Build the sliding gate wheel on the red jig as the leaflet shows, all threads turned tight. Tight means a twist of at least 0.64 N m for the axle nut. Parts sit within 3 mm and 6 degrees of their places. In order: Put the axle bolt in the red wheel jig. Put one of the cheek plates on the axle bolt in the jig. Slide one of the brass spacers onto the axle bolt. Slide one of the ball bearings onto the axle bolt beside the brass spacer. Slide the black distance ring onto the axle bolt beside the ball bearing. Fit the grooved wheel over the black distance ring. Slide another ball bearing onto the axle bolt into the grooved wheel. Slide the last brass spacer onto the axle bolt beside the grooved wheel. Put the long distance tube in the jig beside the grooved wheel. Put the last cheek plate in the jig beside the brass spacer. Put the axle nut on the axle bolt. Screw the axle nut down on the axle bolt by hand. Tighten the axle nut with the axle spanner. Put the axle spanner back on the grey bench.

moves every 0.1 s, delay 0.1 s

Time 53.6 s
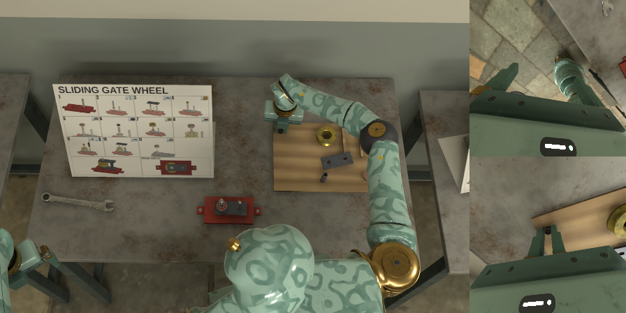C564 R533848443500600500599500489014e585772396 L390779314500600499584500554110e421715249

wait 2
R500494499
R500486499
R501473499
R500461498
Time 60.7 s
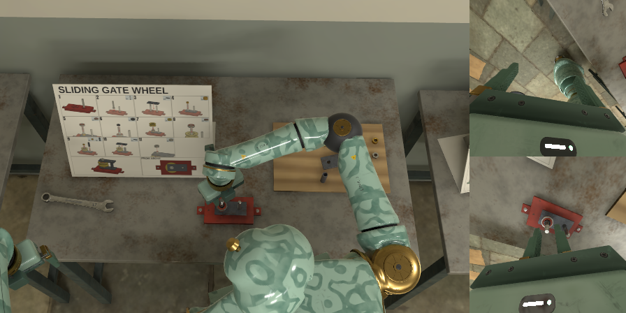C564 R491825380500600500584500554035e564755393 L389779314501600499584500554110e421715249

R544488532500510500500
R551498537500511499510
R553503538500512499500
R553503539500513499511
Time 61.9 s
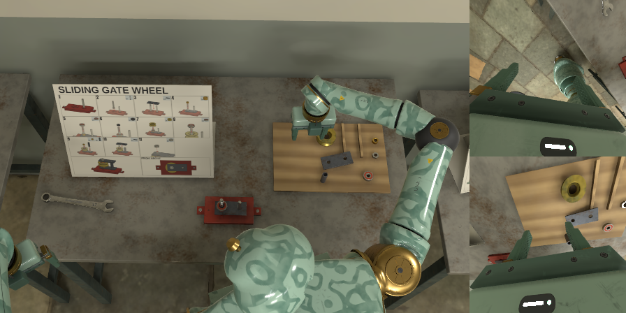C564 R553823426500600500600500504067e614756387 L390779314500600499584500554110e421715249

R534521524500509499500
R520531514501506499500
R508532507501504500500
R502526502
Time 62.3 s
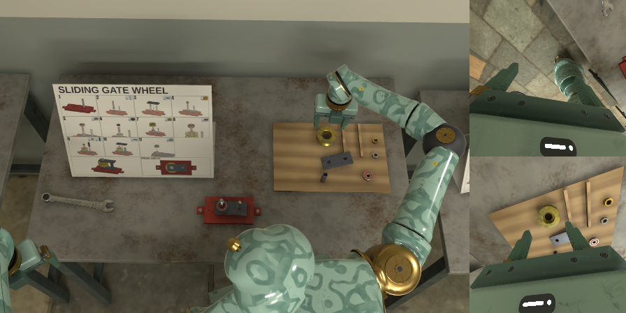C564 R568833438500600499599500490067e617763387 L390779314500600499584500554110e421715249

R500518500
R500510500
R500504500
hold
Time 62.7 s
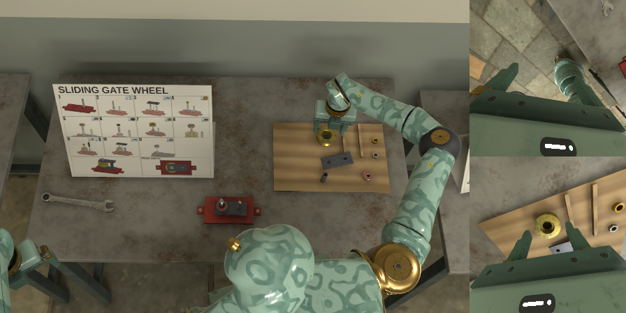C564 R568840438500600500599500489067e617765387 L390779314500600499584500554110e421715249

hold
hold
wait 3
R499505499
R499510498
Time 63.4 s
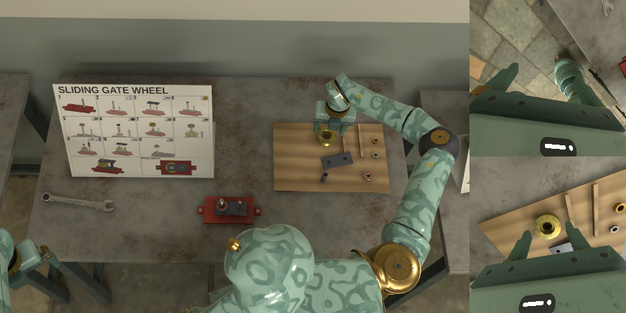C564 R568841438500600500599500489067e617766387 L390779314500600499584500554110e421715249

R499514499
R500516499
R500513499
R500507500
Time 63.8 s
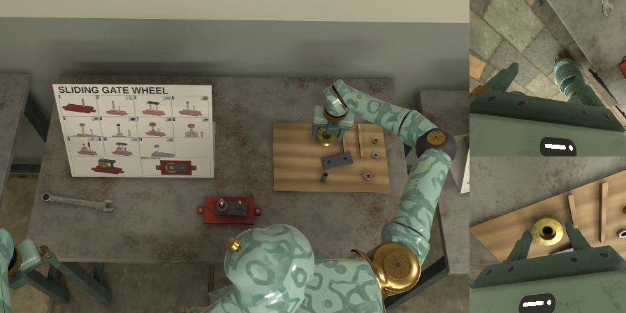C564 R568846437500600500599500489067e616768388 L390779314500600499584500554110e421715249

R500503500
hold
hold
R500499499500500499460
R500499499500500499460
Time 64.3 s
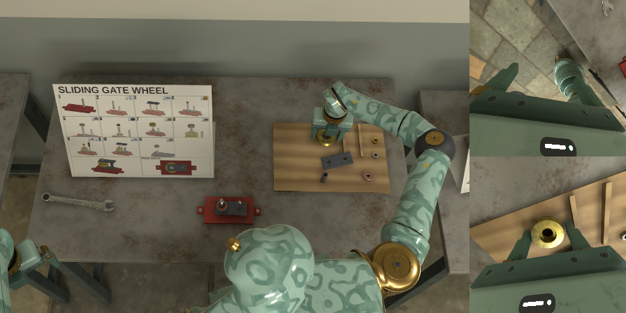C564 R568848437500600500599500489067e616769388 L390779314500600499584500554110e421715249

R500499500500500500460
R500500500500500501490
R500500500500500500490
R500500500500500500490
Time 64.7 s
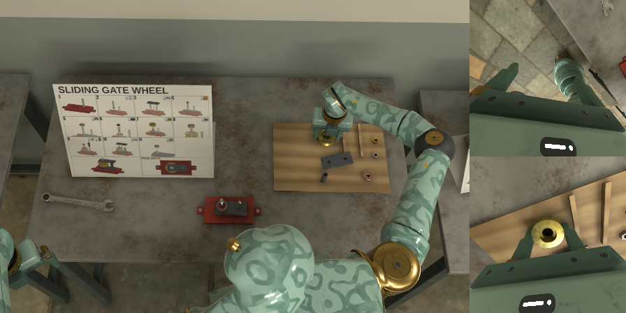C564 R568848437500600500599500489057e616769388 L390779314500600499584500554110e421715249

hold
hold
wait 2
R500494500
R500487499
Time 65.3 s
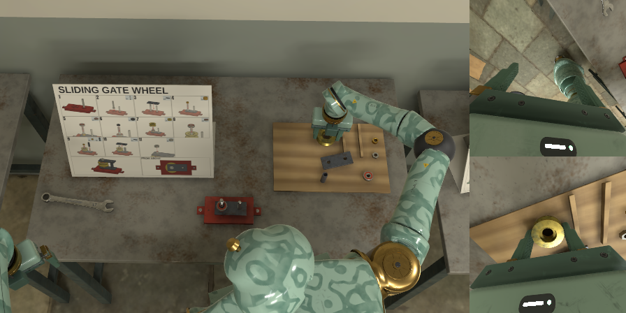C564 R568847438500600500599499489057e616769388 L390779314500600499584500554110e421715249

R500474499
R499462498
R494454495500497500500
R485453489500493500500
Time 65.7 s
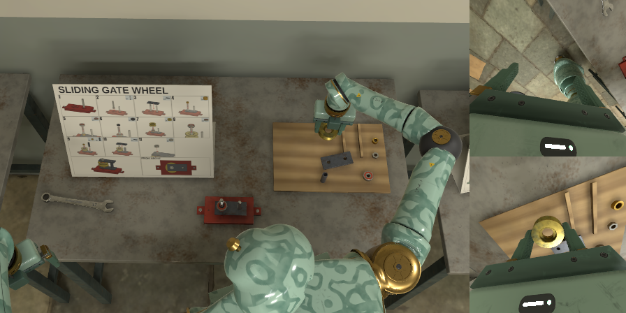C564 R567835437500600500599500489057e617764387 L390779314500600499584500554110e421715249

R471465479500490500500
R458481469500489500500
R451492464500488500500
R449496462499487500500
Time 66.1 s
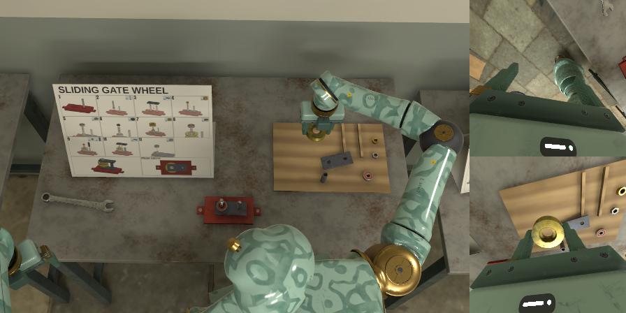C564 R551823425500600501600500507057e613757388 L390779314500600499584500554110e421715249

R450499462499486500500
R450499463500486500500
R450499463500486501500
R450499462500485501500
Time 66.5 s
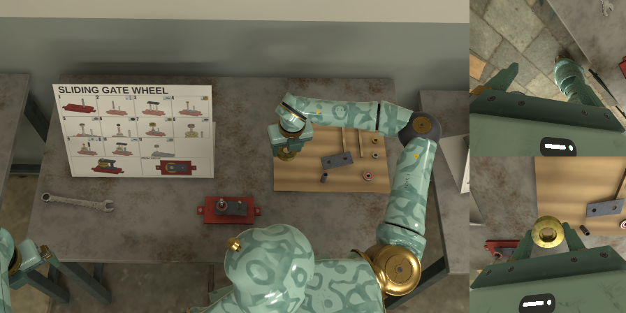C564 R529823409501600501596499527057e599755392 L390779314500600499584500554110e421715249

R450499462500485501500
R450498463500487500500
R451499463499488500500
R452499464499489501500
